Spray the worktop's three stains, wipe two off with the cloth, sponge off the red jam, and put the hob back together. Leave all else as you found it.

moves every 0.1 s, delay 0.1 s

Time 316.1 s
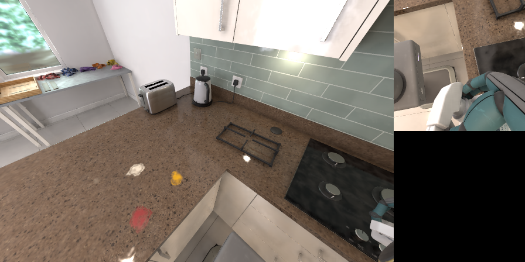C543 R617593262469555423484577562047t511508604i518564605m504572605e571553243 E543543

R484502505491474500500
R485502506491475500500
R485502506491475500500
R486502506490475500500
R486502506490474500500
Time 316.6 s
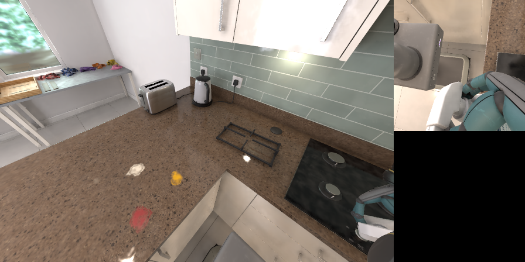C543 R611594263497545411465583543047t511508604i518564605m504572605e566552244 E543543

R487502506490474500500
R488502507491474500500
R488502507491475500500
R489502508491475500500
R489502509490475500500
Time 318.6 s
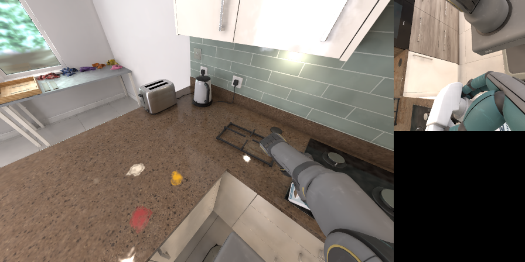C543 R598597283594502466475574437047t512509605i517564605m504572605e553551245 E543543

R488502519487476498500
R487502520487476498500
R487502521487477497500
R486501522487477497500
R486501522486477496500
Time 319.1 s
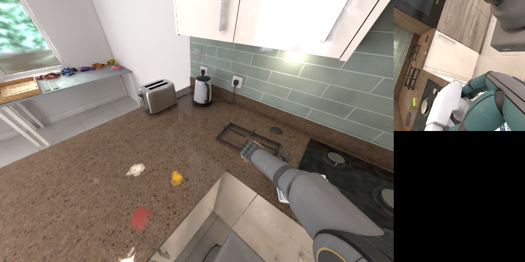C543 R593598292600496497500561421047t513509605i517564605m503572604e551551246 E543543

R485501523486477496500t503508500
R484502523486477495500
R483502523486477495500e489502502
R482502524486477494500
R481501524486477494500
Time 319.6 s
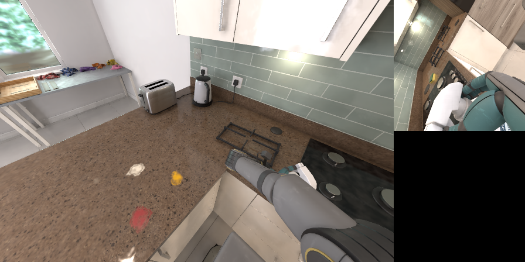C544 R586599302596492528529544415047t513508605i517564605m503571604e548552248 E543543

R480501524487477493500
R480501524487477493500t502509499m500494500
R479501524487478492500
R478501525487478492500
R476501525487478491500
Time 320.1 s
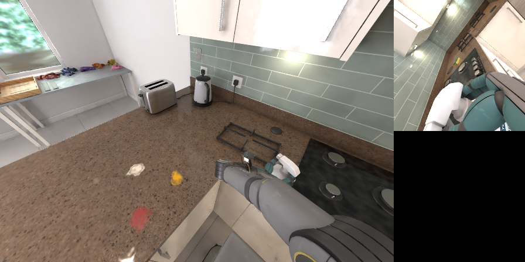C543 R578600312582491556557525421047t514508605i517564605m503571605e545552248 E543543

R475501525487478490500t500509500
R474501524487478489500
R475500522488479490500
R481500516491484492500
Rt499510499m501496499
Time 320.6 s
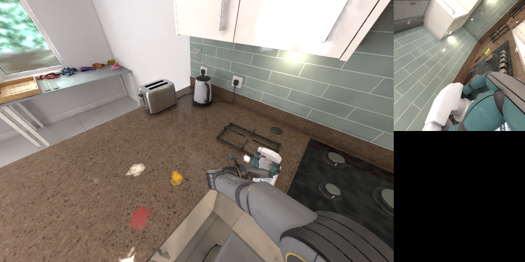C544 R567600322562493578579504438047t514508605i516563605m503570605e542553249 E543543

hold
hold
hold
Rt498509499
hold
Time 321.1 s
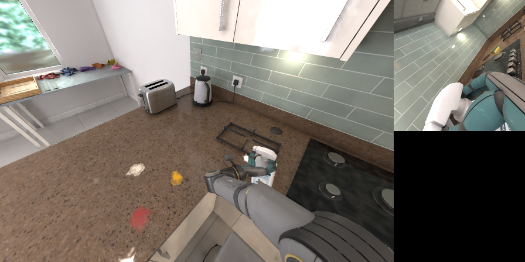C543 R565601324557494582582500443047t513508605i516564605m504570604e542553249 E543543

hold
R502499499
R503499498
hold
hold
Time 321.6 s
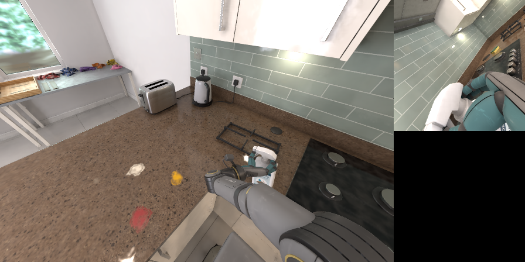C543 R565601324557494582582500443047t513508604i516563605m504570604e542553249 E543543

hold
R502498500499500499500t498509499i502497499m500495500
hold
hold
hold
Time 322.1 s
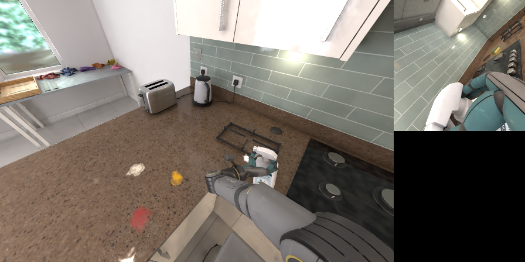C543 R565601324557494582582499443047t512508604i517564605m504571605e542553249 E543543

R501499499
hold
R495500503498496498500
R487500510495490494500
R478500517492484491500
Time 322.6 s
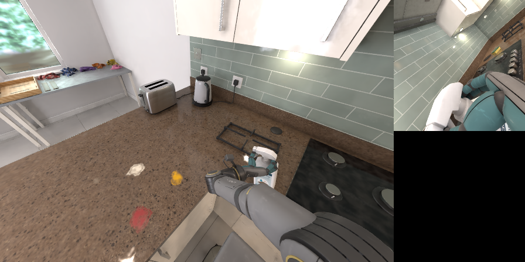C543 R564601325554494584584497446047t512508604i517564605m504571605e542553249 E543543

R473500520490480488500
R470501521490478487500
R469501520490478486500
R468501520490478485500
R467501519491478484500
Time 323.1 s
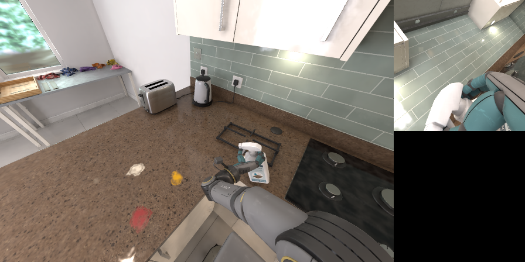C543 R553601332532498595593480468047t512508604i517563605m504570605e541553249 E543543

R467501518492478484500
R466500517493478484500
R466500515493478484500t496509500m500496500
R465500514494479483500
R466500513495479483500
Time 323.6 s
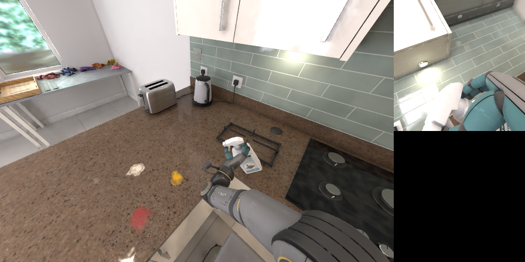C544 R539602339504504600591459498047t513507604i517563605m504570605e540554250 E543543

R466500513496479483500
R473500510496483486500
hold
Rt494510499i502497500
R498499500
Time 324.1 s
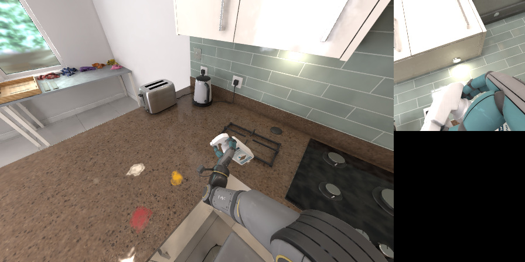C544 R527603343483510598581444520047t513507605i517563604m504570605e540554250 E543543

R500499500500499498500
hold
hold
hold
hold
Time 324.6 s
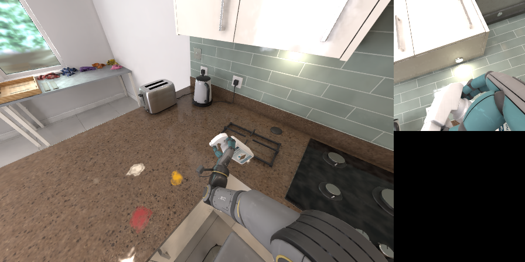C544 R527603343482511598580444521047t513507605i517563605m504570605e540554250 E543543

hold
hold
hold
hold
hold
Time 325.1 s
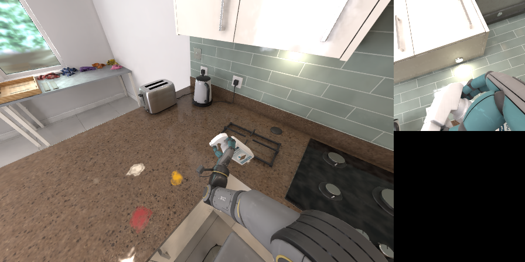C544 R527603343482511598580444521047t513507605i517563605m504570605e540554250 E543543

hold
Rt495520497i501491499m500493499
Rt497534492i501483496m500489497
Rt499540488i500479494m500486496
hold
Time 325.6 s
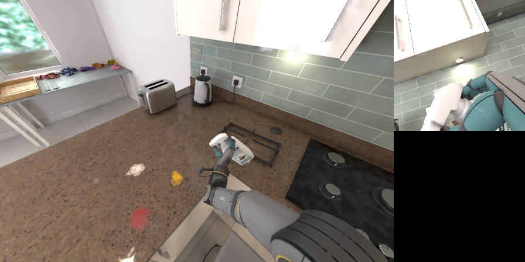C544 R527603343482511598580444521043t512510605i517561605m504568605e540554250 E543543

Rt500539487i500477493m500484497
hold
Ri501477493
hold
R501498499500500500500t499536488i501480494m501487496
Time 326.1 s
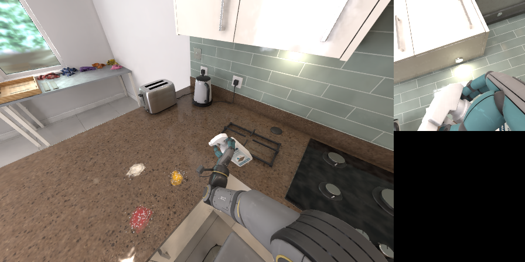C544 R527603343482510598580444521039t512511605i517559605m503566605e540554250 E543543

R501497499498500506500t498528493i501486497m501490498
R501496500496500513500t496521495i501491498m500493498
R502495500495500518500t496517497i501493499m500494499
R502494500494500521500t496515498i501495499m500495499
R502494499493500522500t496514498i501496499m500495499
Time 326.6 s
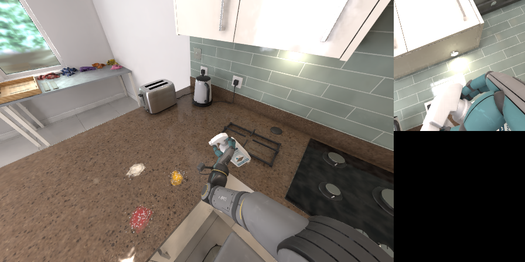C543 R527602344480512597587456523044t511508604i517560605m504567605e540553248 E543543

R501493499493500523500t497513499i501497500
R501494499493500523500t498512499i501497500m500495499
R501494499493500523500t499512499
R501494500493500523500t499511499
R502493500493500523500i501497499
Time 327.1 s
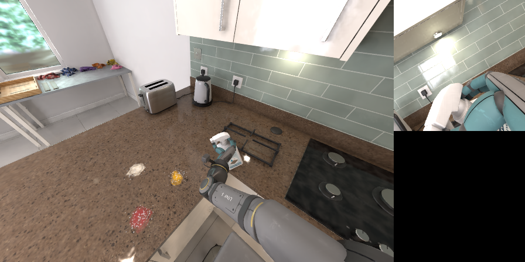C543 R527600343477514596596487525047t510506604i517562605m504569605e543550241 E543543

R502493500493500523500m499495499
R502494499493500523500t500510500i501498500
R502494499493500523500
R501494499493500522500
R501495499495500516500
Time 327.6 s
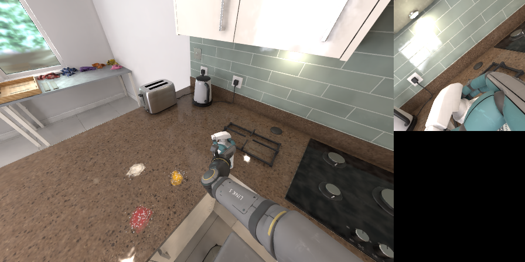C543 R527599344472515595595519525047t510506604i517562605m504569605e546548234 E543543

Rt502510500
hold
R502498500
R502498500500500501500t503509500
hold
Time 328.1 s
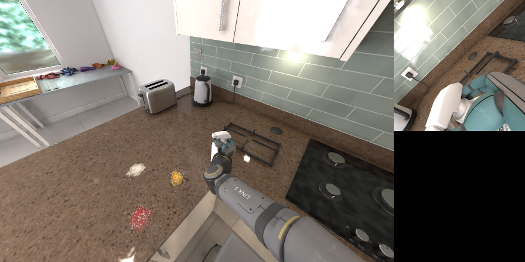C543 R527598344470515594592530524047t510507604i517562605m504570605e547547231 E543543

hold
hold
R487500505501498494500t503512500i501496500m499493499
R471502511503496487500t503514499i501495499
R456503518506494481500t504515499
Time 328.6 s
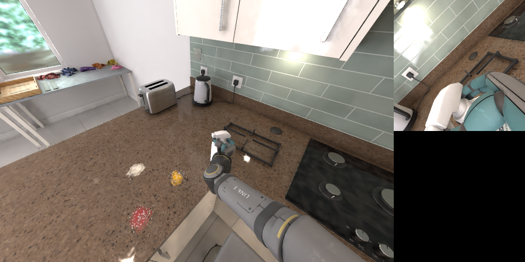C543 R524598345470515594593526526047t510507605i517562606m504570605e546548234 E543543

R448504521508493478500t504514499m500492499
R445504522509493477500t503513499
R444504522509492476500
R443504522510492476500
R443504522510492476500
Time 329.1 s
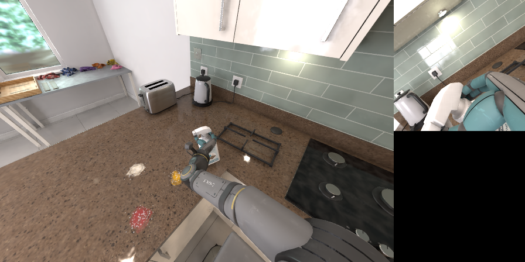C544 R505600352466515593594498535046t514507605i517562605m504569606e539553247 E543543

R443504522511492476500t499514499
R444504522512492476500
R444504522512492476500
R445504522512492477500t497514499m500494499
R447503521512493478500
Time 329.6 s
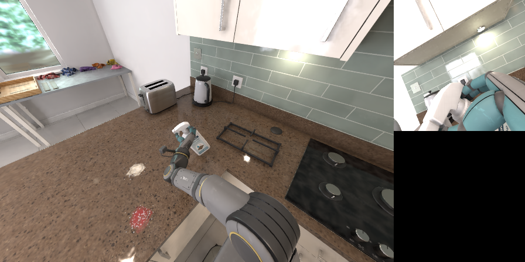C544 R483602361461513591584465541046t515507605i517562605m504568606e528564260 E543543

R453503518511493481500
R467501512509495486500
hold
Rt495514499
hold
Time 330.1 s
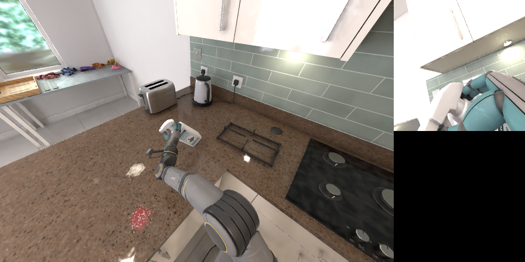C544 R468603366457510590573444541046t515507605i517562605m504568605e519576265 E543543

hold
R501499500500500498500
Rt494514499
hold
hold
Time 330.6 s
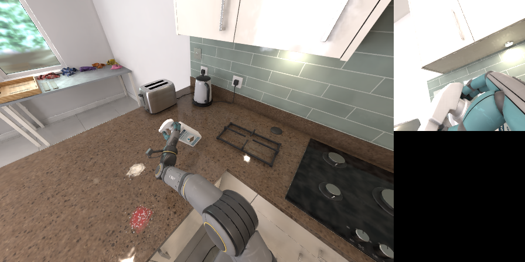C544 R468603367457510590572444541046t514506605i517562605m504568605e518576266 E543543

hold
R502498499501500499500
hold
hold
R501498500
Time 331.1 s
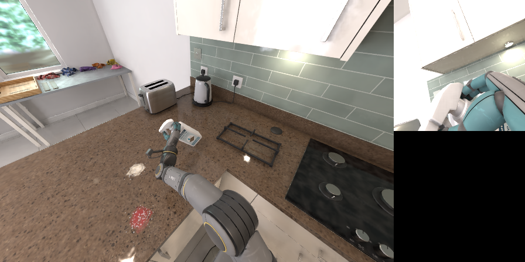C544 R468603366457510590572443541046t514506605i517562605m504568605e518576266 E543543

hold
Rt494518497i501494499m500494498
Rt495531493i501487497m500490497
Rt498543487i500478494m500486496
Rt499542486i500477493m500485496
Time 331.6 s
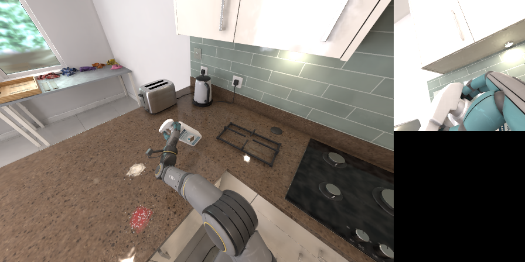C544 R468603367457510590572443541042t512509604i517561605m504567605e518576266 E543543

Ri500477493m500484496
hold
hold
hold
hold
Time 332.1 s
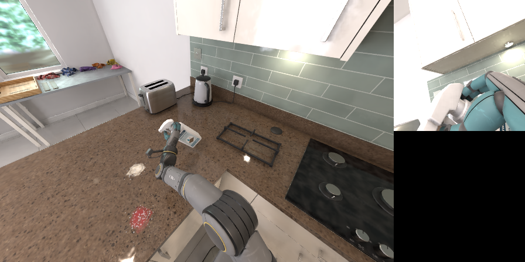C544 R468603367457510590572443540038t512512604i516559605m503566605e518576266 E543543

R502497499496500505500t500536488i501480493m501487496
R502496499492500511500t498528493i502484496m501489498
R502494499489500517500t497521496i502489498m501492499
R501493500488500519500t496517497i502492499m500493499
R502493500488500520500t496515498i501494499m500494499
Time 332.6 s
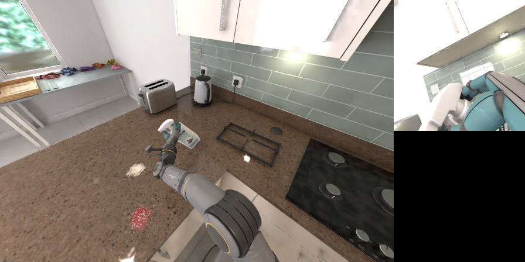C544 R468602367456512589578456544042t511509605i517560605m504567605e519575265 E543543

R501493500488500520500t497514498i501495499m499494498
R501493499487500520500t498513498i501496499
R502493500487500520500t499513499i501497500m499494499
R502493500487500520500t499512499
R502494499487500521500m500494499
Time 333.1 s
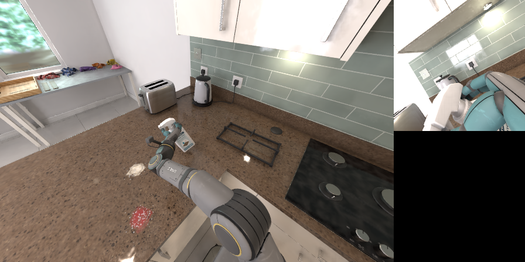C544 R468600367452514587586486549047t510506604i517561606m504568605e522571264 E543543

R502494499487500521500t500512500
R501493499487500521500m500494499
R501493500487500520500t501511500i501497500
R501493500488500519500
R502495500491500514500i501497499
